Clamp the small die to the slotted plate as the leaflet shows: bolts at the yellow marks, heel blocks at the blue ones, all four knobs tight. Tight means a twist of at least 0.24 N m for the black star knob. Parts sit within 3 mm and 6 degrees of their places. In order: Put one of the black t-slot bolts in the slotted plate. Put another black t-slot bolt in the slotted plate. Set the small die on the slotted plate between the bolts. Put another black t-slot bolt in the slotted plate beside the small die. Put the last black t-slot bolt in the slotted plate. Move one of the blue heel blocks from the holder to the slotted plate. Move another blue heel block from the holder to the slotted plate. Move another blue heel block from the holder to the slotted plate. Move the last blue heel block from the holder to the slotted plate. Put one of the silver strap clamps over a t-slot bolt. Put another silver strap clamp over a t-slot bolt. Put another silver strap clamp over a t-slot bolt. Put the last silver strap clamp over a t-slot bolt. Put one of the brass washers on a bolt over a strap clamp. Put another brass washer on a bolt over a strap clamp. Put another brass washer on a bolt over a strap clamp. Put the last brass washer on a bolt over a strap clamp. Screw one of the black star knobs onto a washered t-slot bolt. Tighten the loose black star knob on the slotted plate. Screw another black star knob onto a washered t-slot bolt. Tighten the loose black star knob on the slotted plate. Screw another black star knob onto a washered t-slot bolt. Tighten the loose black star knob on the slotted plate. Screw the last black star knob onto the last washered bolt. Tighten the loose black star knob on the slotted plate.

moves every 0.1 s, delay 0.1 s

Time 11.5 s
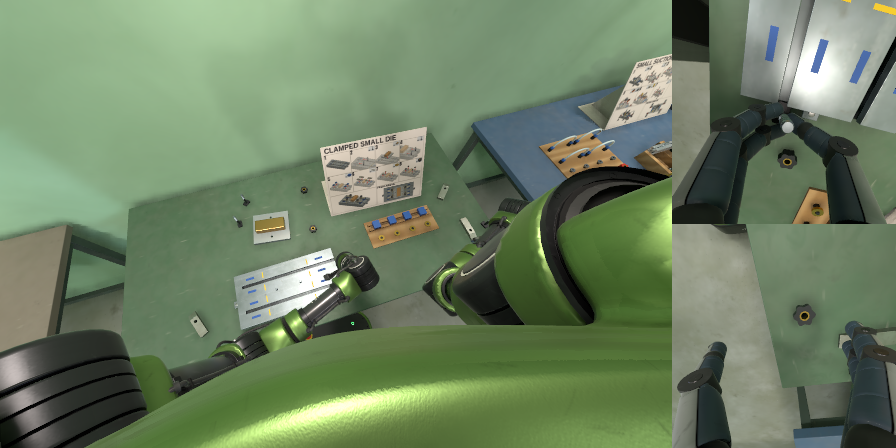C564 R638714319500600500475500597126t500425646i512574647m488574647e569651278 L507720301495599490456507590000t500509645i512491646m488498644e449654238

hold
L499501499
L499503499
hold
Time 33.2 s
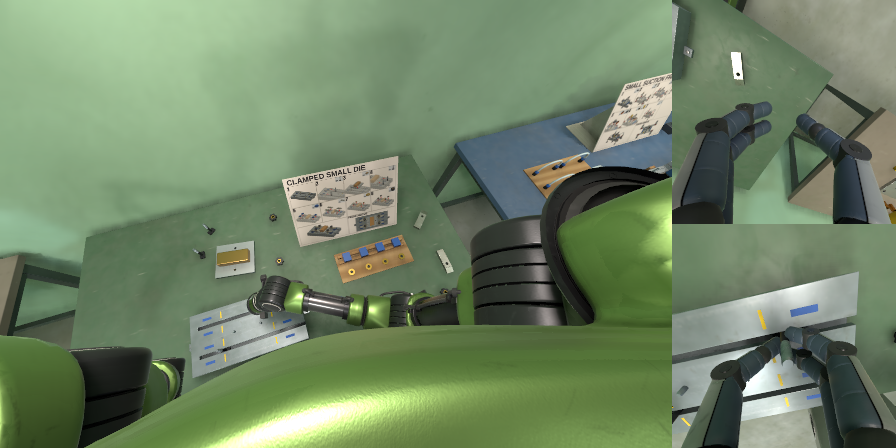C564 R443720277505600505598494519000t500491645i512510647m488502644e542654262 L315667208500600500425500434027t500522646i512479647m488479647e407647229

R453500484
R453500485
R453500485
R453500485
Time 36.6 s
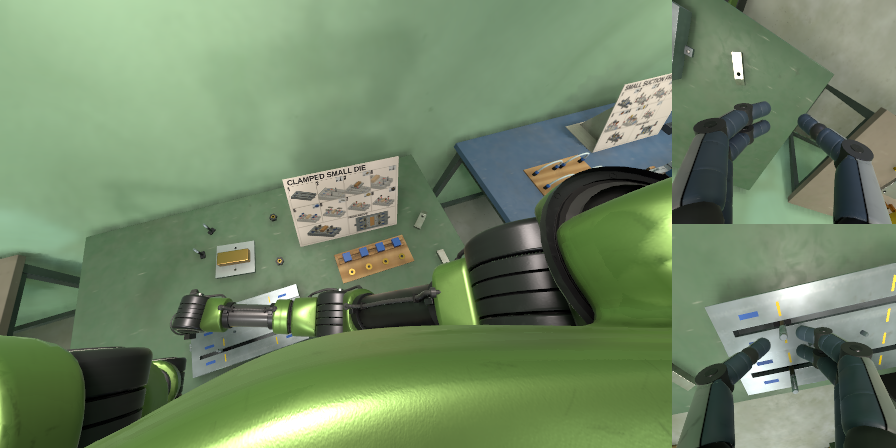C564 R401706264504600505598495518027t500477646i512521647m488521646e503642262 L316667209500600500426500433033t500526646i512475647m488476647e408648229

R554473527500505500500 L521512552500478500500m500489500
R566483534500507500500 L525514562500470500500
R570489536500508500500 L529516566500464501500
R571494536499509499500 L532517568502460508500
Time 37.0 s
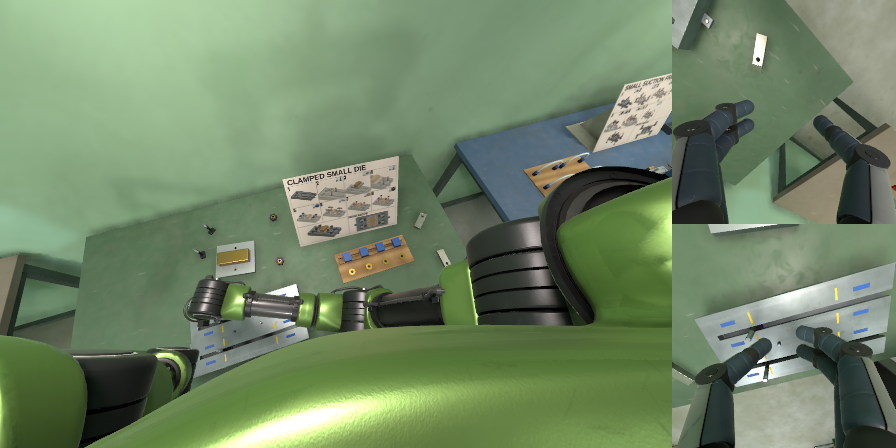C564 R418695273504600504599496513026t500478645i512521647m488521646e519649264 L323671226500600500445500417066t500542646i512459647m488459647e412649235

R571497535499509499500 L534517567505458516500
R571498535500510500500 L536517563512459526500
R571498536500511500500 L536516557521459531500
R571498536500512500500 L533514547530459530500
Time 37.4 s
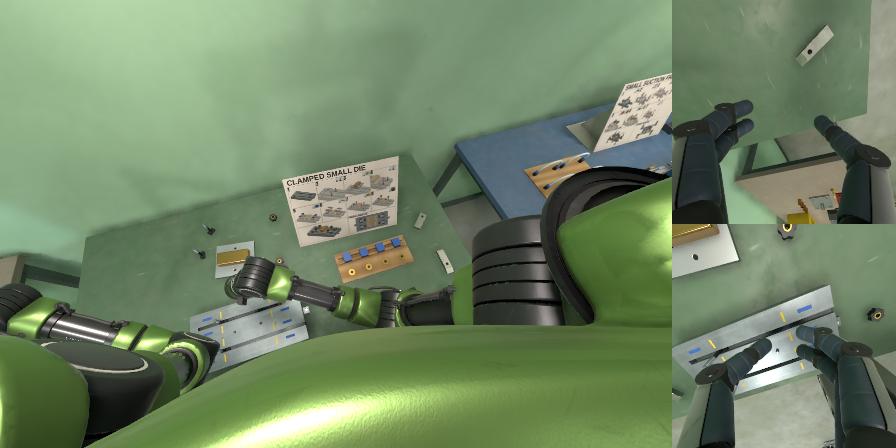C564 R442693285504600503600496502026t500478645i512521647m488521646e540654263 L333678250483598502491500400067t500543646i512459647m488459647e422652240

R571498535500513500500 L529511538538457523500
R570498535500515500500 L523510530542455514500
R570498536500517500500 L520508526543453505500
R569498536500519500500 L517507523542452497500
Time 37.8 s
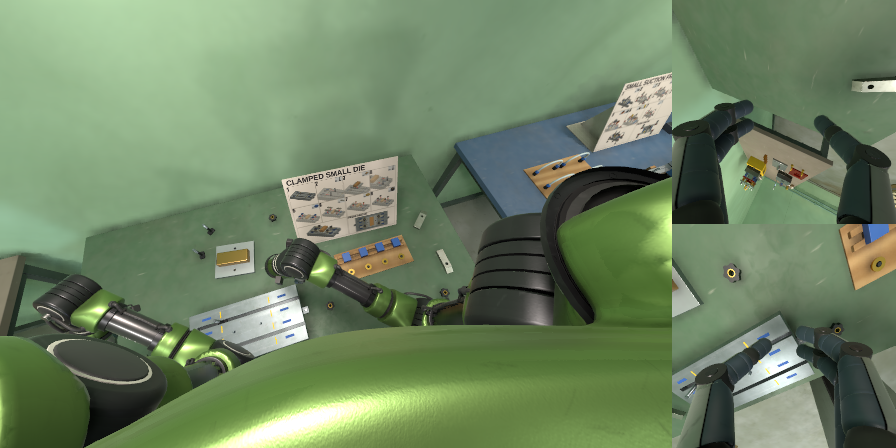C564 R466692298503600501599497486026t500478645i512521647m488521646e557654257 L342682265448583519535542416067t500543646i512459647m488458647e439655234

R570499536500520500500 L516506522541452490500
R570499536501522500500 L515506522538452484500
R571499536501524500500 L516505522535452478500
R570498536501526500500 L517505524531452472500
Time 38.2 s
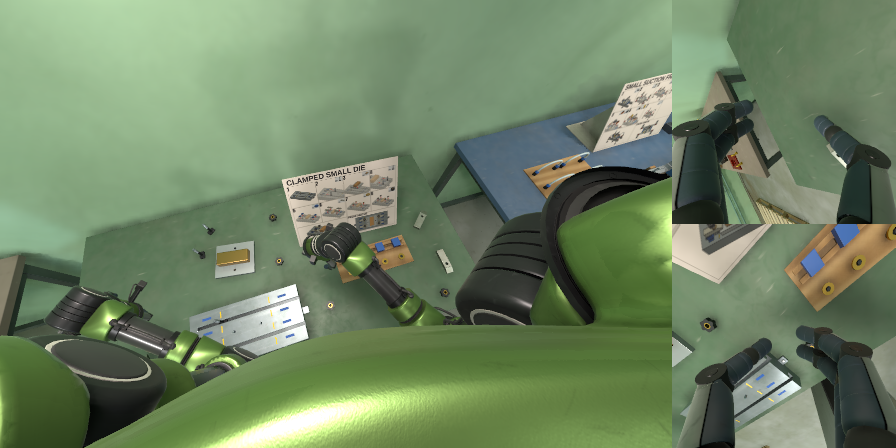C564 R490691311502600500593498463026t500478645i512521647m488521646e566652245 L348684274440576524573565477067t500543646i512459647m488458647e445655232

R570498536501527500500 L518506526526452466500
R570498536501528500500 L520507531517454461500
R570499537501528500500 L525509536508456457500
R570499537500528500500 L533511544499456459500
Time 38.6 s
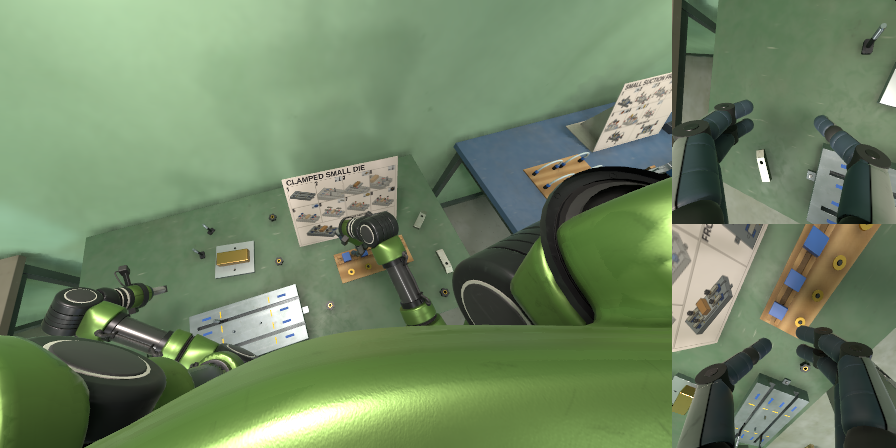C564 R514691324500600499576499435026t500478645i512521647m488521646e560650234 L354687283459589518585531543067t500543646i512459647m488458647e439655234

R571499537500528499500 L541513550492455463500
R572499537501527499500 L549514553494452475500
R572501536501525499500 L555515552498449487500
R570506535501523499500 L559516548501451496500
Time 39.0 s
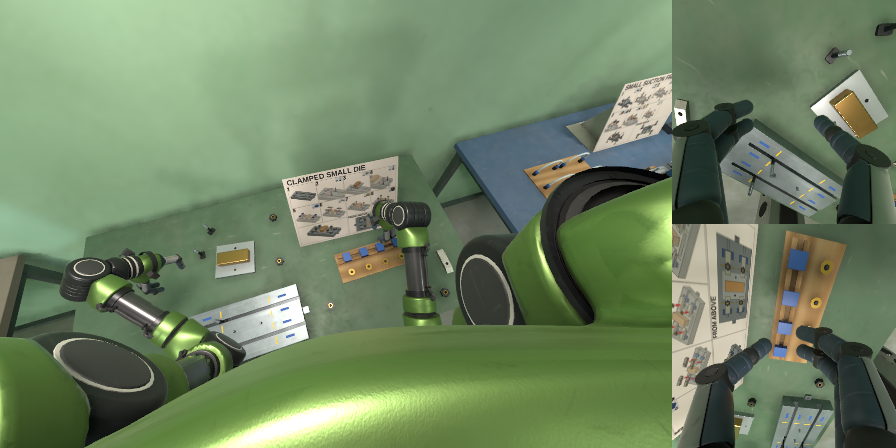C564 R539690336500600499551499414026t500478645i512521647m488521646e550652237 L369692299496600500556502583067t500543646i512459647m488458647e433654239

R564510531501520499500 L560517545502457500500
R549516524501514499500 L557521542502466501500
R531519515500509499500 L551526538502473501500
R515515508 L537528528502480500500
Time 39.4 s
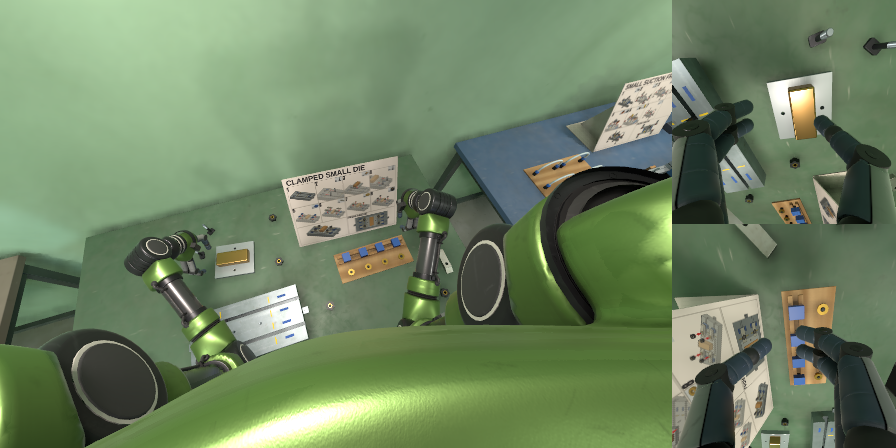C564 R560693347499600500528500404026t500478645i512521647m488521646e546654248 L389699315500600498505502600067t500543646i512459647m488458647e442655233

L522526517502485500500
L509517507502491501500
R500500498501500500500
hold
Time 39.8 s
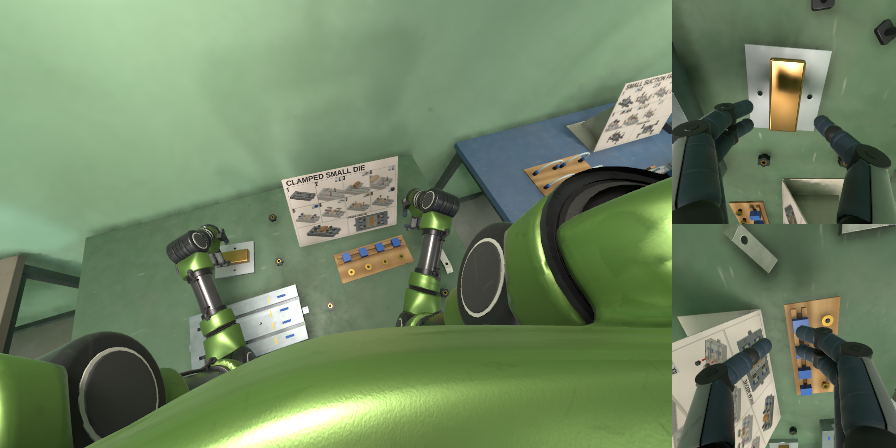C564 R565697349500600499525499403026t500478645i512521647m488521646e547654250 L399708323500600499485501599067t500543646i512459647m488458647e444655230

hold
hold
hold
R500499500
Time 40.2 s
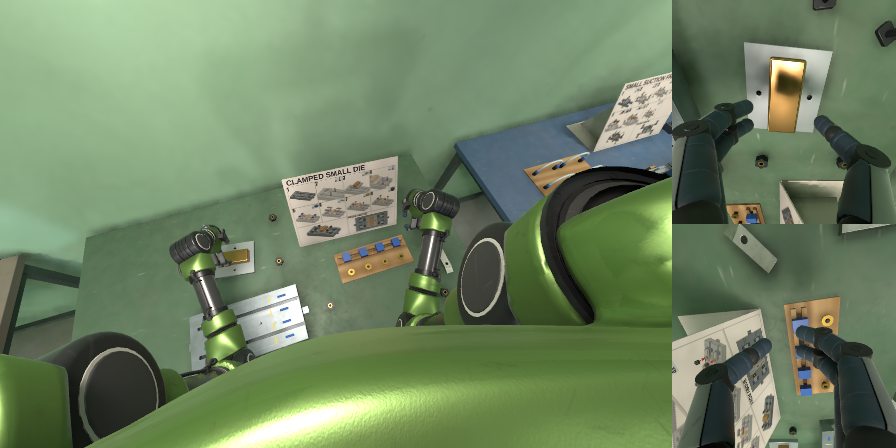C564 R564697349500600500525500403026t500478645i512521647m488521646e546654250 L399708323500600500484500599067t500543646i512459647m488458647e444655230

R499499500
hold
R499499499
hold
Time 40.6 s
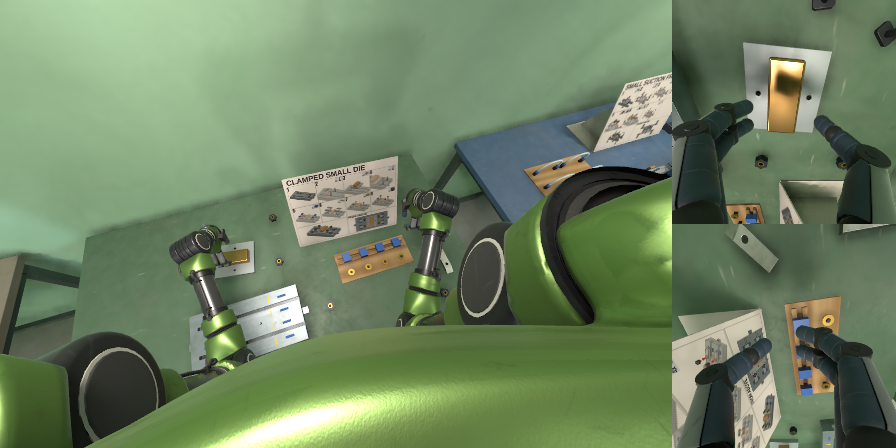C564 R564697349500600500525500403026t500478645i512521647m488521646e547654250 L399709323500600500484500599067t500543646i512459647m488458647e444655230

R500499499
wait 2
L500507499
L500516499
L500524499500500499500
L499527498t500496500i500504500m500504500
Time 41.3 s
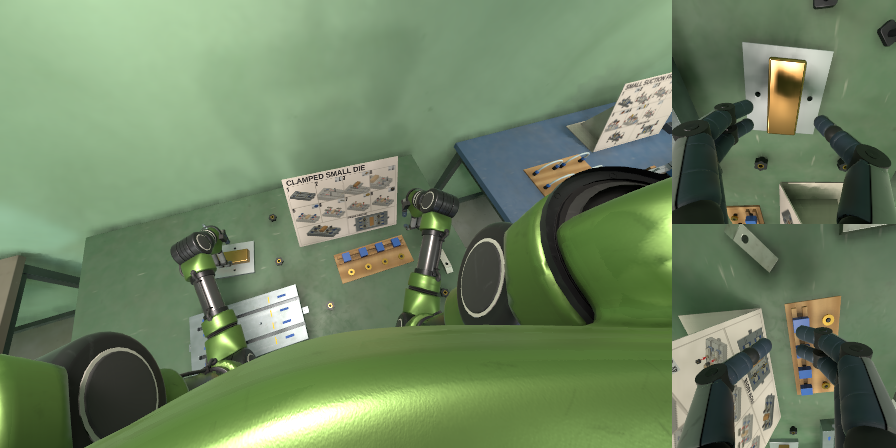C564 R564697349500600500525500403026t500478645i512521647m488521646e546654250 L399711323500600500484500599067t500543646i512459647m488458647e444655230

L499527499t500492499i500506500m500506500
L499525498t500497500i500503500m500503500
L500521499t500490498i500508499m500508499
L501517499t500501500i500499500m500500499
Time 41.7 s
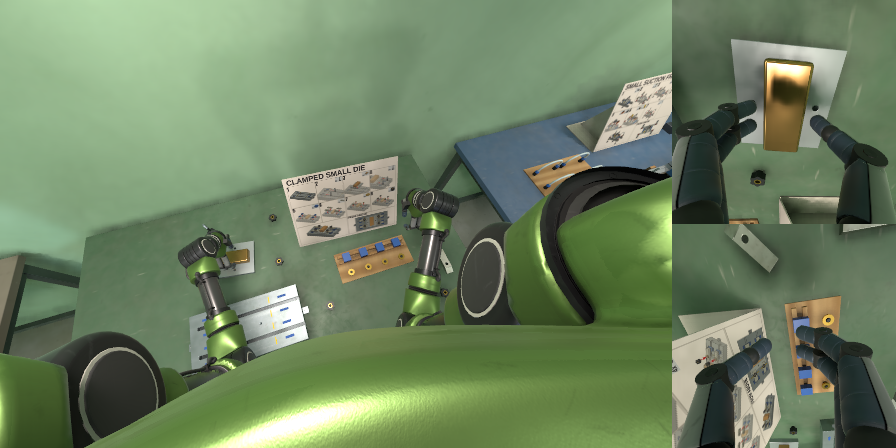C564 R564697349500600500525500403026t500478645i512521647m488521646e547654250 L399720323500600500484500599058t500537645i512463647m488462647e443655231

L501511499i500499500m500499500
hold
hold
Lt500496500i500504500m500504500
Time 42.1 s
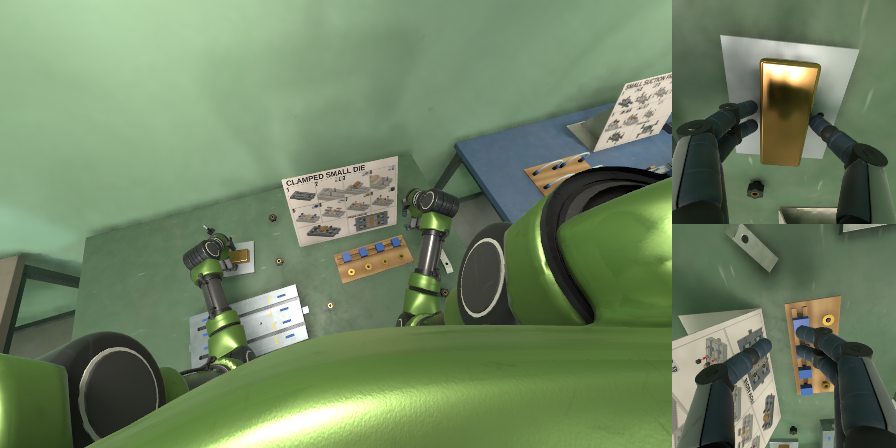C564 R564697349500600500525500403026t500478645i512521647m488521646e546654250 L399725323500600500484500599058t500538645i512463646m488462647e443655231

L500499499t500495500i500505500m500505500
hold
Lt500495500i500505500m500505500
Lt500495500i500505500m500505500
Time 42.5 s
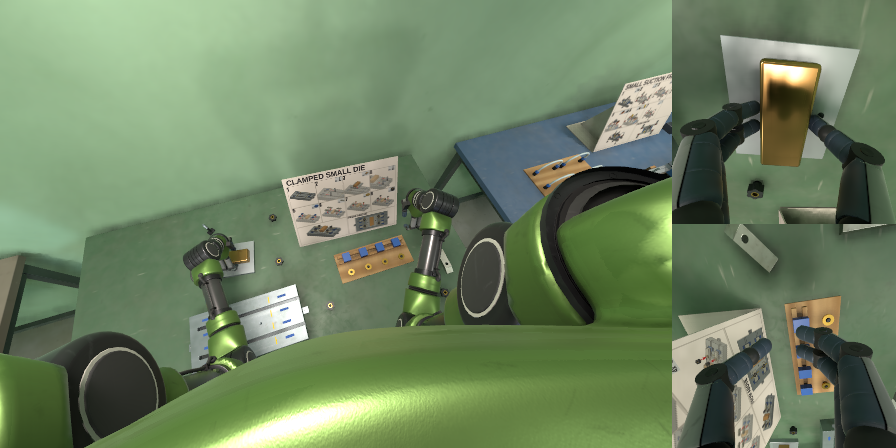C564 R564697349500600500525500403026t500478645i512521647m488521646e546654250 L399725323500600500484500599049t500534645i512467646m488467647e443655231

Lt500501500i500505500m500505500
Lt500495499m500504499
Lt500482495i500513497m500513497
Lt500469489i500522494m500522494
Lt500466486i500525492m500525492
Li500526492m500526492
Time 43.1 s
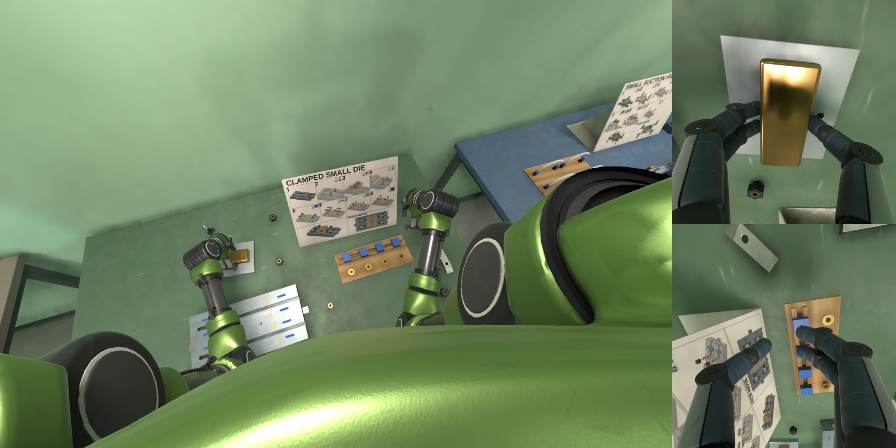C564 R564697349500600500525500403026t500478645i512521647m488521646e546654250 L399725323500600500484500599044t500531645i512470646m488470646e443655231

hold
hold
L500488498
L501476498501504500500
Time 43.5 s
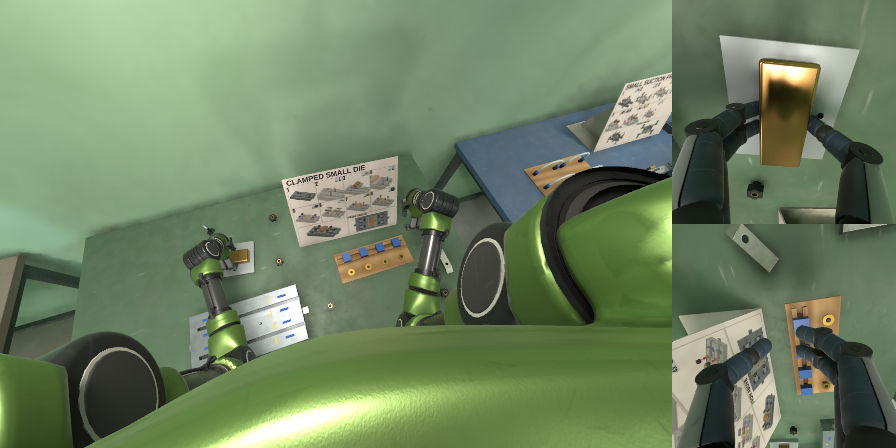C564 R564697349500600500525500403026t500478645i512521647m488521646e547654250 L399725323500600499484501599044t500530644i512470646m488470646e443655231

L502456498501518500500
L505442497501536500500
L511435493501550500500
L517441489501559500500
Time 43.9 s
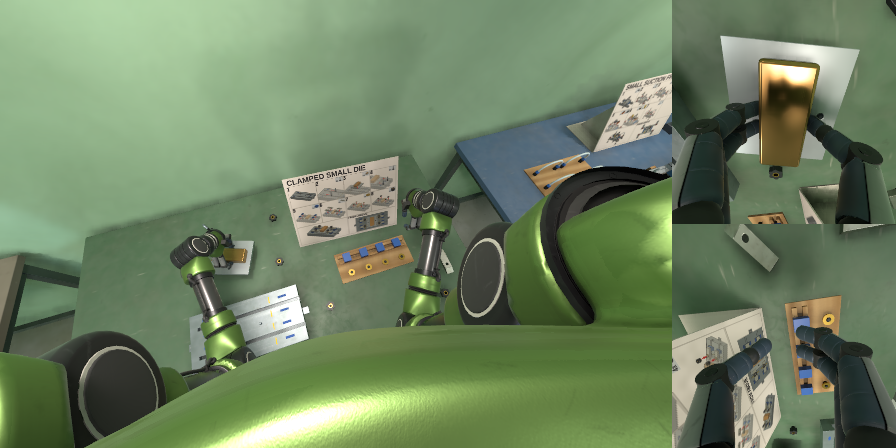C564 R564696349500600500525500403026t500478645i512521647m488521646e547654249 L401709321500600499518501598044t500530644i512469647m488470647e444655231

L523455485500562500500
L527471483500563500500
L528484482501563501500
L528492481503562502500
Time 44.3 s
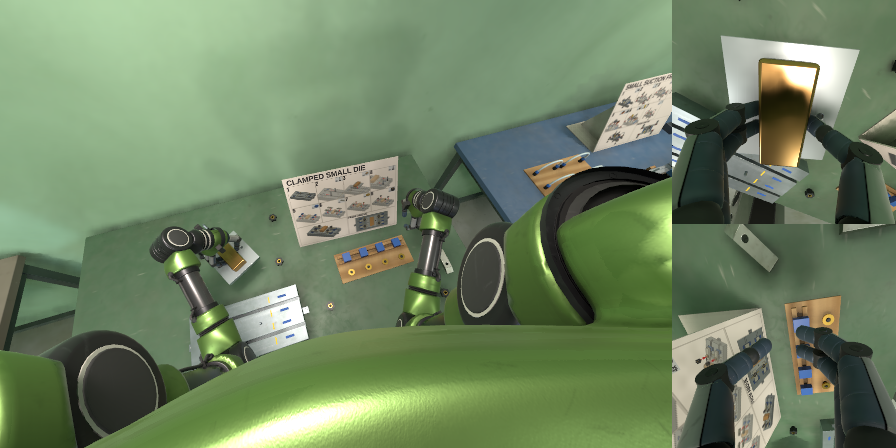C564 R564697349500600500525500403026t500478645i512521647m488521646e547654250 L408699316499600500575501566043t500530644i512469647m488469647e443655233

L529497478509559508500
L528499475516556514500
L526500473520555518500
L523499473518555521500
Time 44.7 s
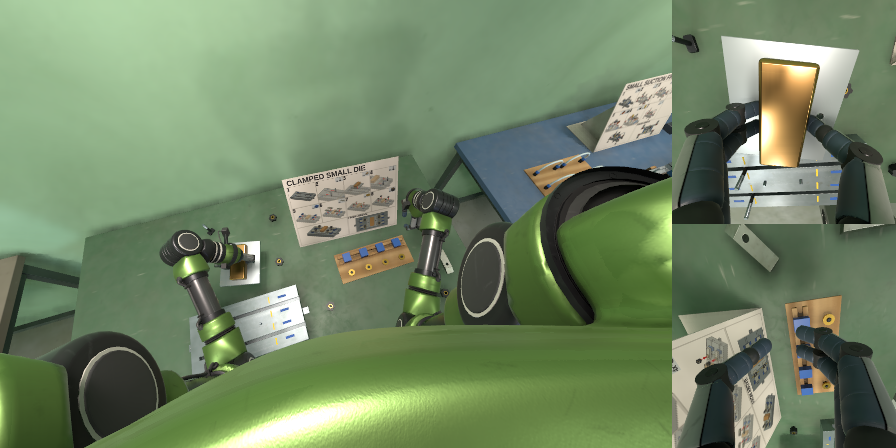C564 R564697349500600500525500403026t500478645i512521647m488521646e547654249 L418699308490597520599512494043t500530644i512469647m488470647e448654222

L520499475514555524500t500469488i500527491m500527491
L516499477510555525500
L512499479506555526500
L510499479502556526500
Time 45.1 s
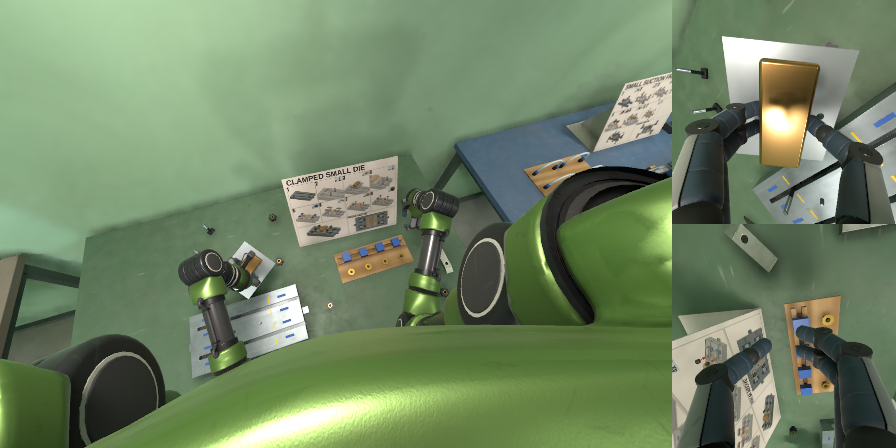C564 R564697350500600500525500403026t500478645i512521647m488521646e546654250 L423700302483590541573539444043t500530644i512470647m488470647e452652211

L509499479498556526500
L509498478494557525500
L508498477490556523500
L507498476485556521500
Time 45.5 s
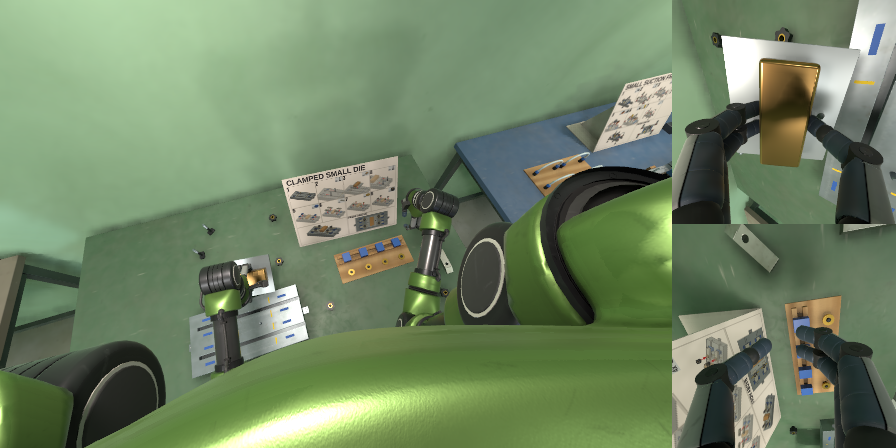C564 R564697349500600500525500403026t500478645i512521647m488521646e547654250 L427701294490587548497548413043t500530644i512470647m488470647e449648198

L505498474481555519500
L504498469477554516500
L503499460472553511500
L501500452469550508500
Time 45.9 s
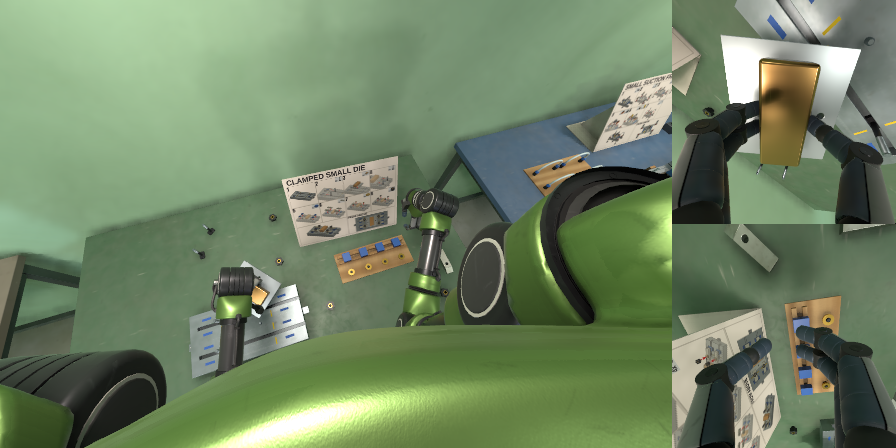C564 R564697350500600500525500403026t500478645i512521647m488521646e547654250 L428702285497595532440524424043t500530644i512470647m488470647e445647195

L497502443474542505500
L493505441482533503500
L493510452491524501500
L496513468496517500500
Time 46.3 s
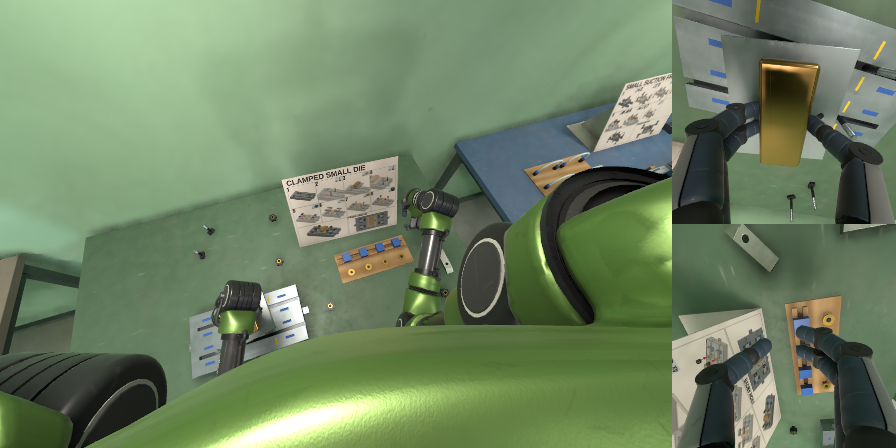C564 R564697349500600500525500403026t500478645i512521647m488521646e547654250 L427705266500600503409501459043t500530644i512470647m488470647e442643187

L499510485499510500500
hold
hold
hold
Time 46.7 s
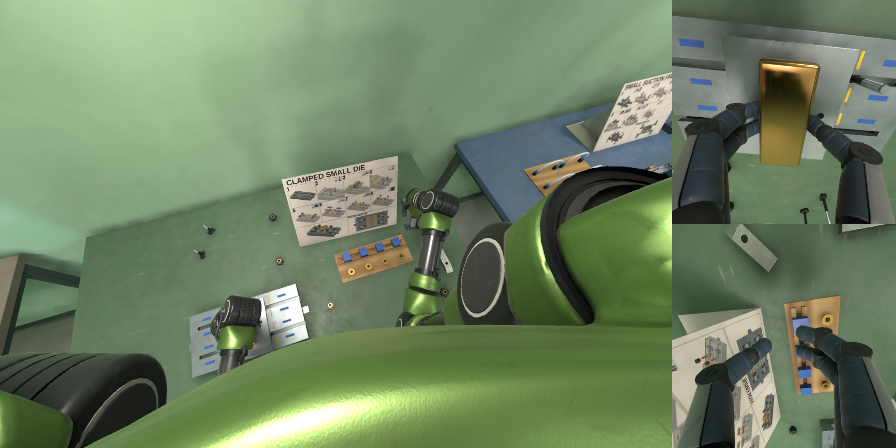C564 R564697350500600500525500403026t500478645i512521647m488521646e547654251 L426709261500600501404501470043t500530644i512470647m488470647e442639180

hold
hold
hold
L497498499
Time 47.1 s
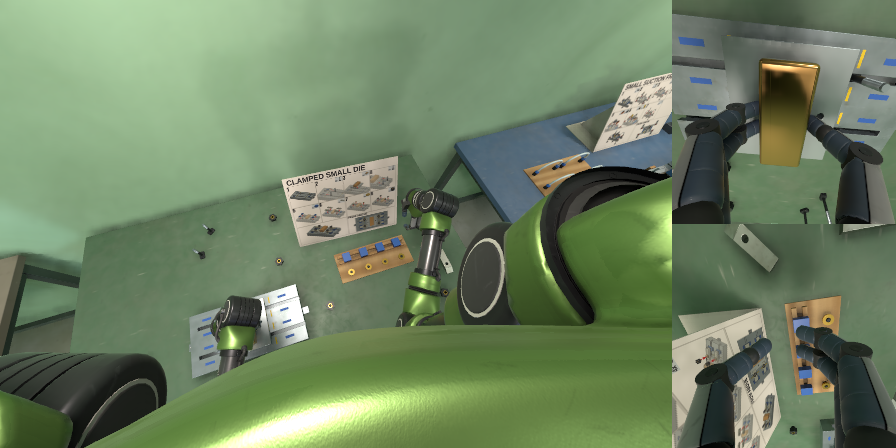C564 R564697350500600500525500403026t500478645i512521647m488521646e547654250 L426709261500600501405501470043t500530644i512470647m488470647e442639180

L494499498501500499500
L493501498
L495501498500500499500
L497501499
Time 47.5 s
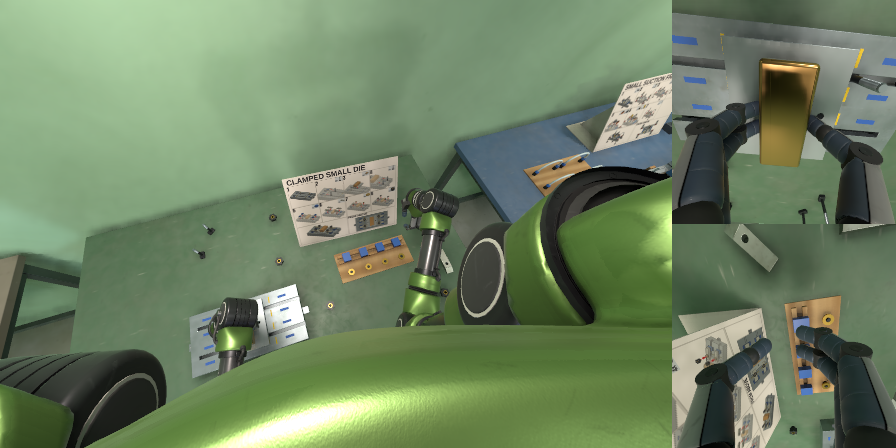C564 R564697350500600500525500403026t500478645i512521647m488521646e547654250 L424710260501600502405502470043t500530644i512470647m488470647e446638180

L499502499
L500503499
L500504499
L500504500
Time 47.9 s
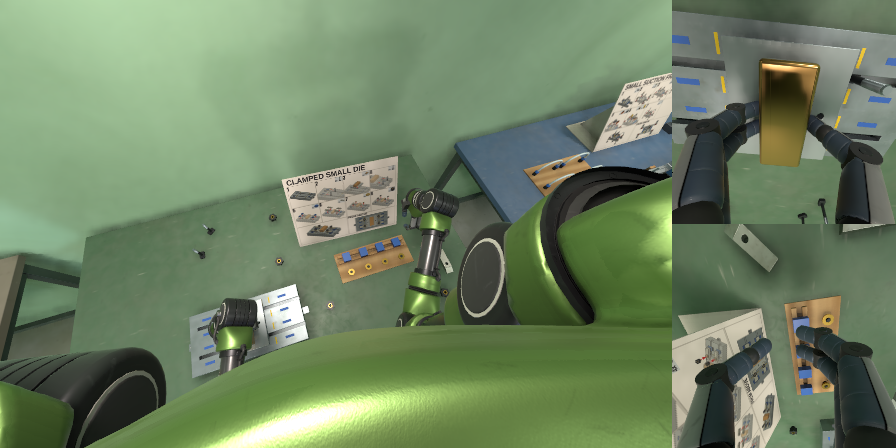C564 R564697350500600500525500403026t500478645i512521647m488521646e547654250 L424712260502600501405502470043t500530644i512470647m488470647e448639181

L500505500
hold
L501499499
hold
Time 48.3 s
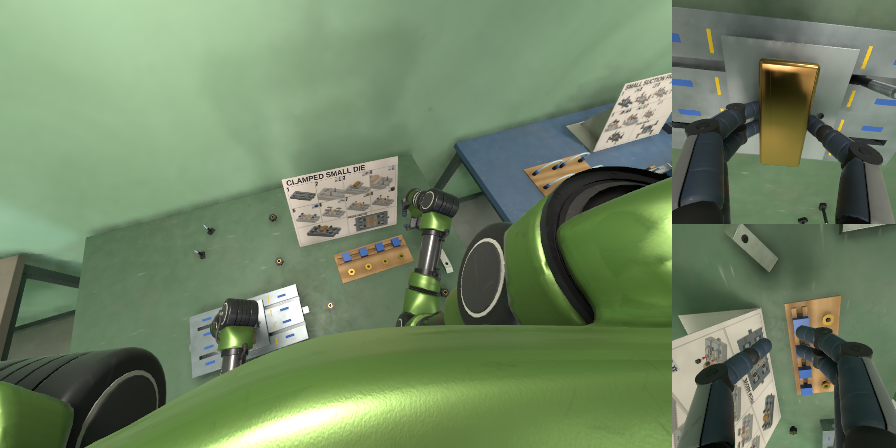C564 R564697350500600500525500403026t500478645i512521647m488521646e547654250 L423715260502600501405502470043t500530644i512470647m488470647e448639181

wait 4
L501496500
hold
hold
Lt500469489i500527490
hold
hold
L501500500t500484496i500514496m500514496
Lt500499500i500500501m500500501
Lt500501500i500498500m500498500
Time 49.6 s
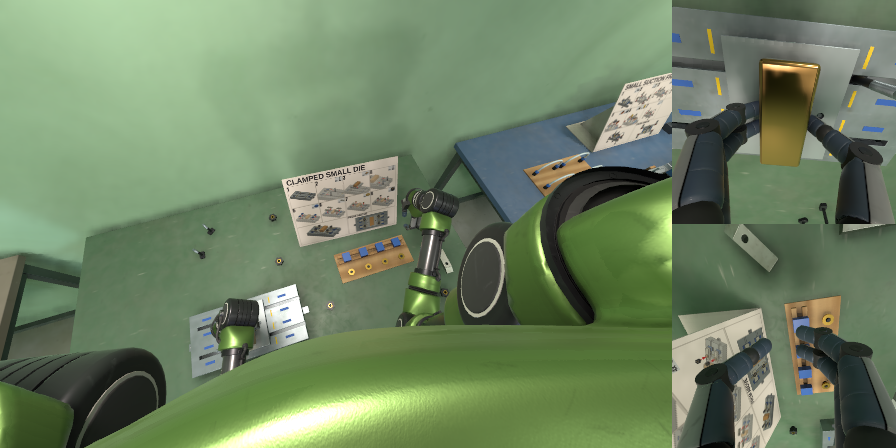C564 R564697350500600500525500403026t500478645i512521647m488521646e547654250 L424715260502600501405502470044t500531645i512470647m488470647e447639181

Lt500502500i500497500m500497500
L500500499t500503500i500496500m500496500
Lt500506500i500493500m500493500
Lt500507500
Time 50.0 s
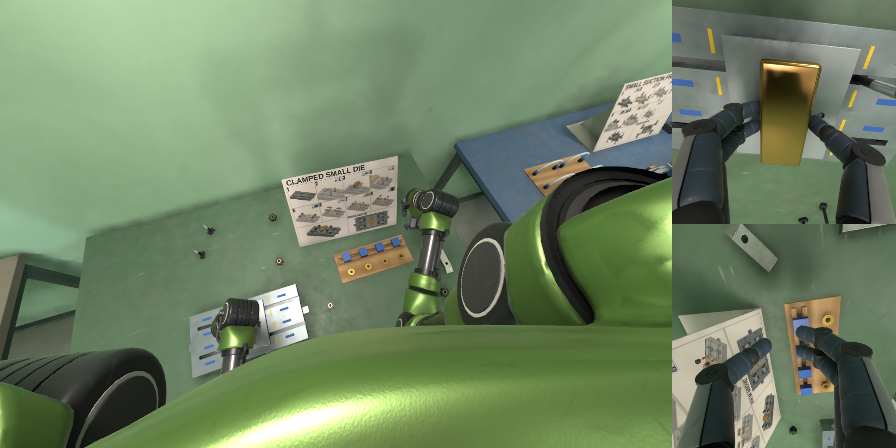C564 R564697350500600500525500403026t500478645i512521647m488521646e546654250 L424715261502600502405502470051t500534645i512466647m488466647e447639181

Lt500504501i500496500m500496500
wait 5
L500499500
L500494500
L500484500
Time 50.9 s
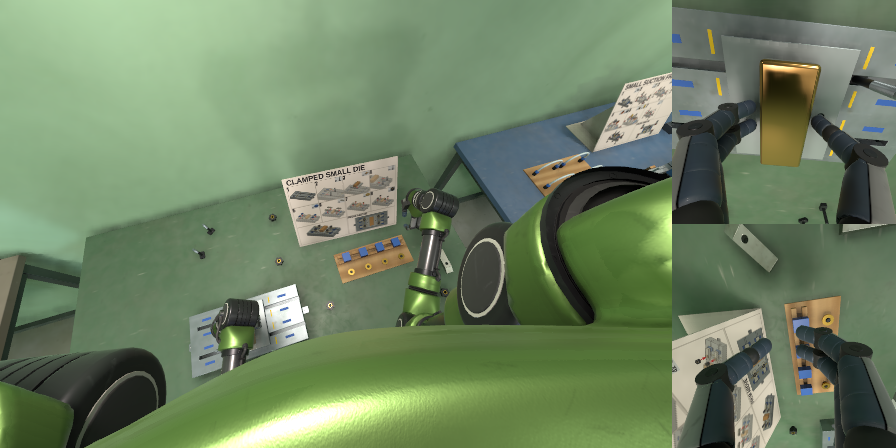C564 R564697350500600500525500403026t500478645i512521647m488521646e546654250 L424715260502600501405502470061t500539646i512462647m488462647e447639181

L499473501t500492500i500508500m500508500
L496465503t500488500i500512500m500512500
L488464514500498500500t500488500i500512500m500512500
L475469528500497500500t500496499i500503499m500503499
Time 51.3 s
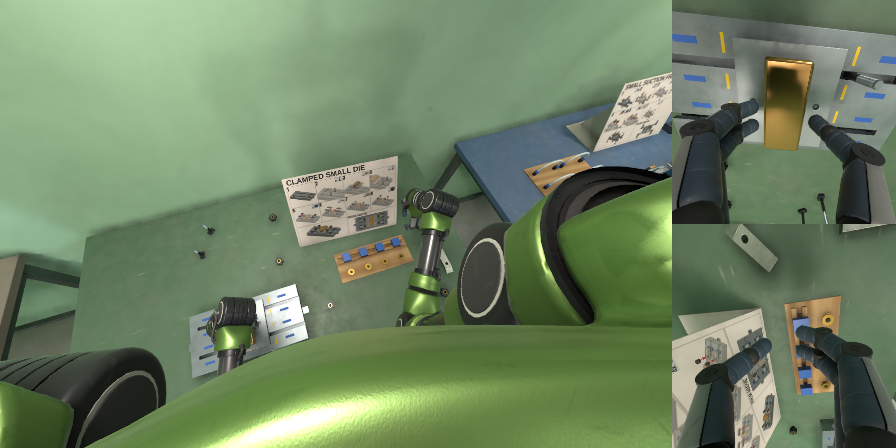C564 R564697350500600500525500403026t500478645i512521647m488521646e546654250 L423707261502600502405502470050t500534646i512467647m488467647e448639181

L463478542500496500500t500486496i500511497m500511497
L456487550500497500500t500497499i500503499m500503499
L452495554499497501500t500486496i500512498m500512498
L451499555t500502502i500500501m500500501
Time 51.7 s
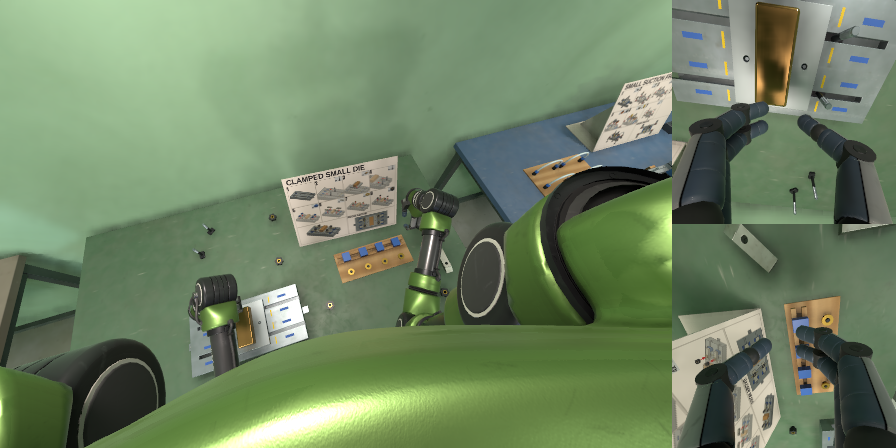C564 R564697350500600500525500403026t500478645i512521647m488521646e546654251 L412699274502600502406503466028t500522644i512477645m488477645e454647197

L451501554500498501500t500493498i500505499m500505499
L452502554t500506502i500497501m500497501
L452503554500499501500
L452503554t500506502
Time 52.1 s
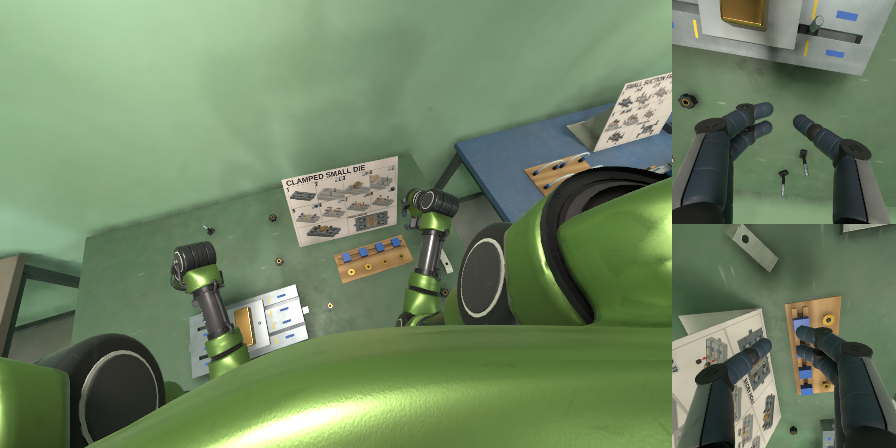C564 R564697350500600500525500403026t500478645i512521647m488521646e547654250 L395699293502600501407502464021t500518643i512480645m488480645e448654221

L452503554500499502500i500498501m500498501
L453504554500499501500
L454507552
L457510549
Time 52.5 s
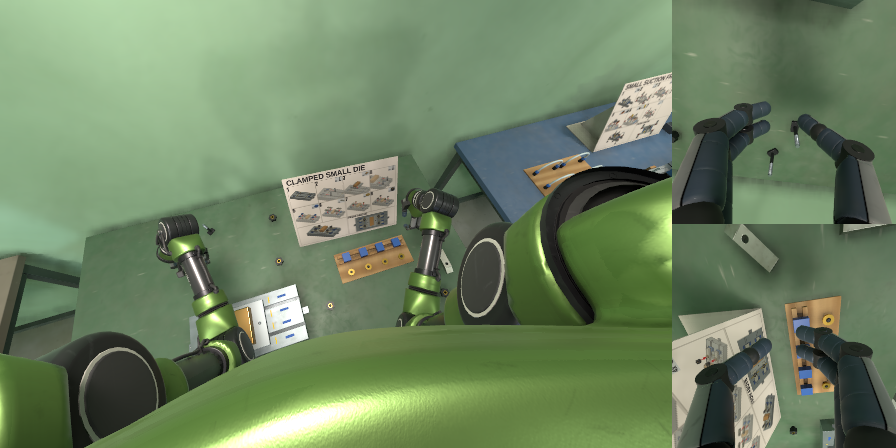C564 R564697349500600500525500403026t500478645i512521647m488521646e547654250 L378701312501600500407501463030t500524645i512477646m488477646e436654244

L465514539501499501500
L476517527
L487515514
L495509505
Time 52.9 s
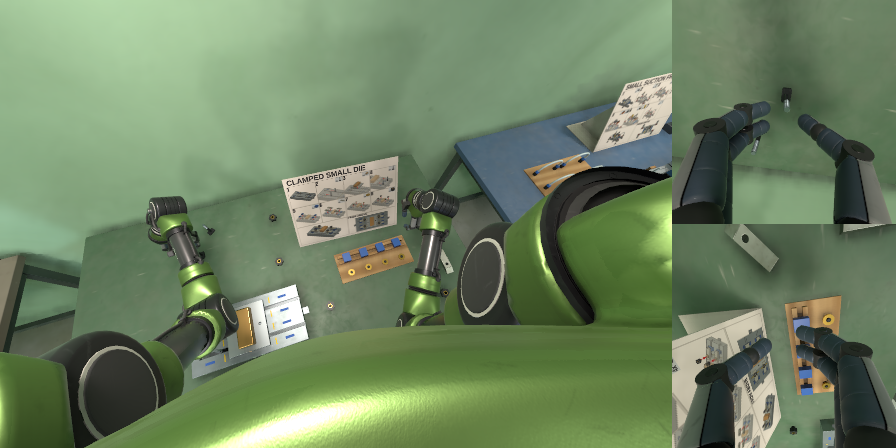C564 R564697349500600500525500403026t500478645i512521647m488521646e547654249 L365705327501600500407501462030t500524645i512477647m488477647e426649260

hold
hold
hold
hold
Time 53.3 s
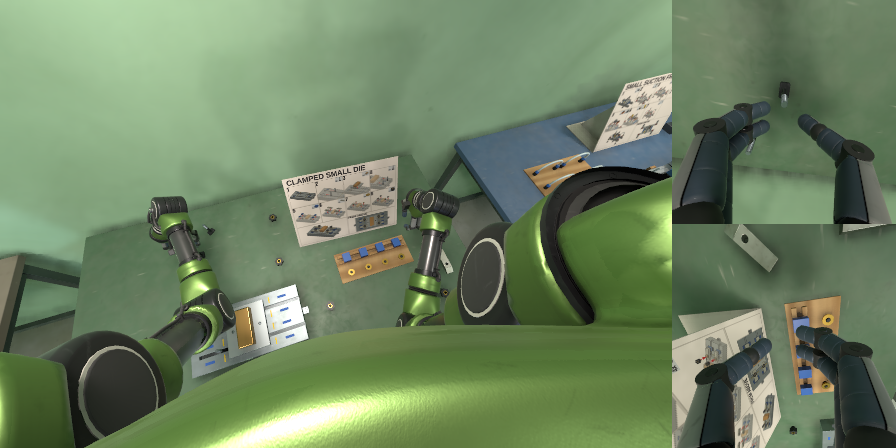C564 R564697349500600500525500403026t500478645i512521647m488521646e547654250 L363708329500600500407501462030t500524645i512477647m488477647e425648262

L501509499499503500500
L501518499499505501500t500496500i500504500m500504500
L501524498t500497499i500502499m500502499
L501525498t500497500i500503500m500503500
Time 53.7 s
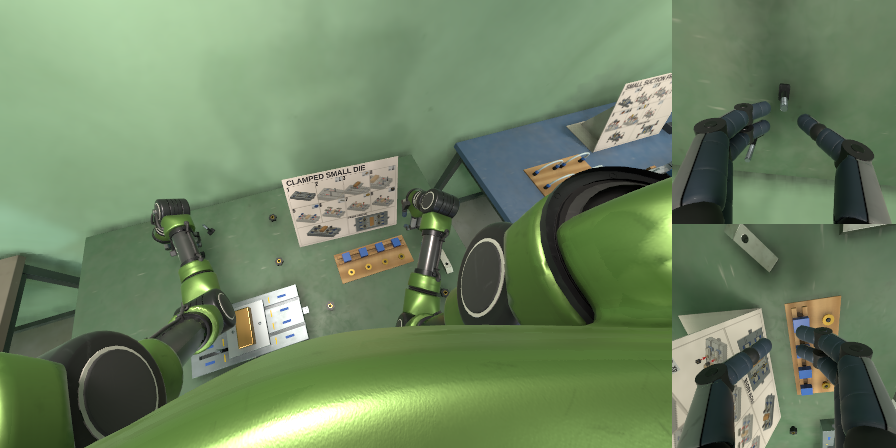C564 R564697349500600500525500403026t500478645i512521647m488521646e547654250 L364712329500600499406500466027t500523645i512478647m488478647e425648262

L501524499t500498500i500502500
L500523499t500495499i500504499m500504499
L500522500t500499500i500501500m500501500
L500520499t500496499i500503499m500504499
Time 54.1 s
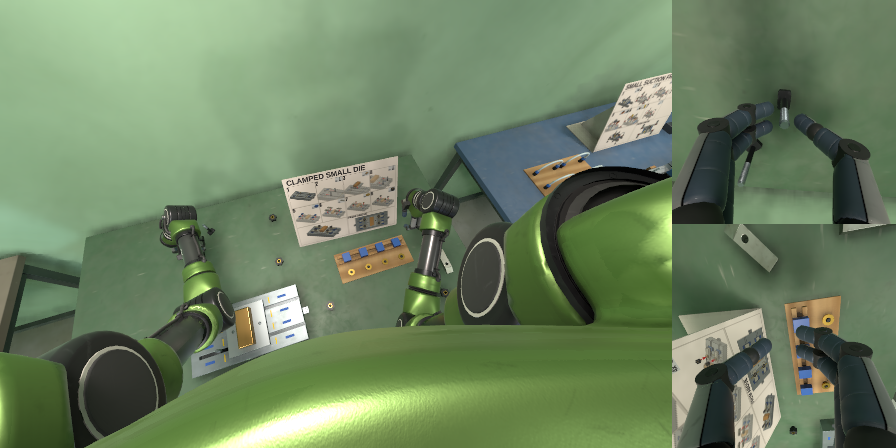C564 R564697349500600500525500403026t500478645i512521647m488521646e547654250 L364721329500600499406499466020t500519645i512481646m488481646e425648262

L501513499t500502501i500499501m500499501
hold
hold
Lt500497500i500504500m500504500
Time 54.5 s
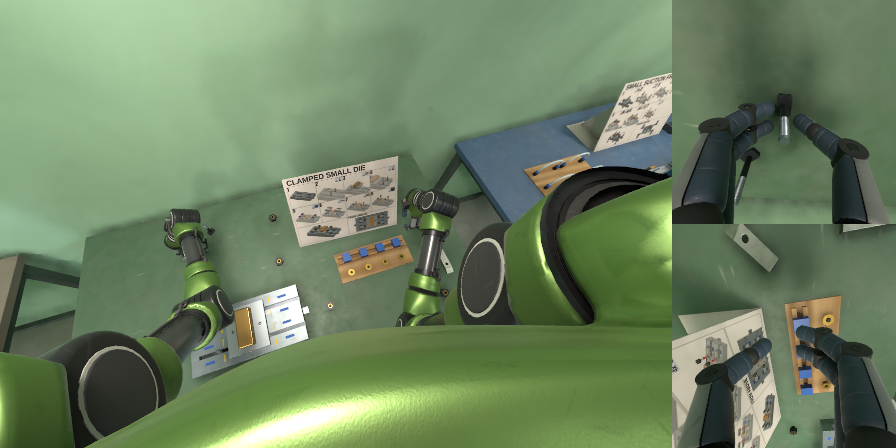C564 R564697349500600500525500403026t500478645i512521647m488521646e547654250 L364725329500600500406499466022t500520645i512481647m488481647e424647263

Lt500495500i500505500m500505500
Li500505500m500505500
Lt500495500i500505500m500505500
Lt500495500i500505500m500505500
Lt500495500i500505500m500505500
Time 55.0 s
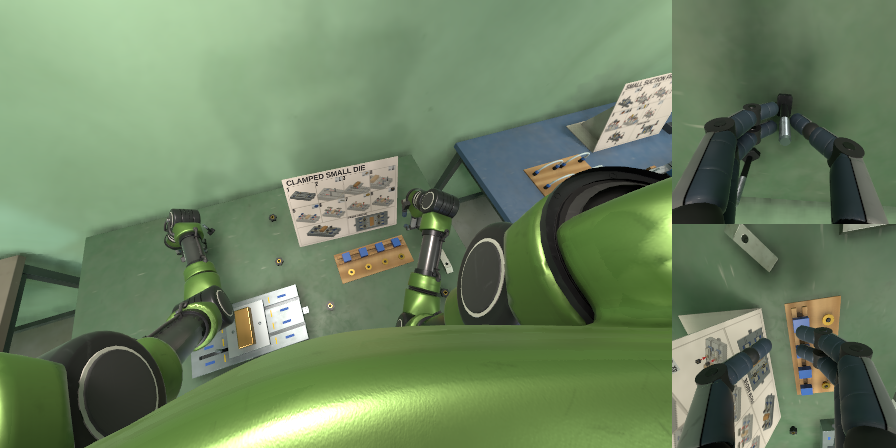C564 R564697349500600500525500403026t500478645i512521647m488521646e547654250 L364725329499600500406499466012t500515645i512486647m488486647e424648263

Lt500495500i500505500m500506500
Lt500495500i500506500m500506500
Lt500501500i500501500m500506500
Lt500497498i500504498m500502499
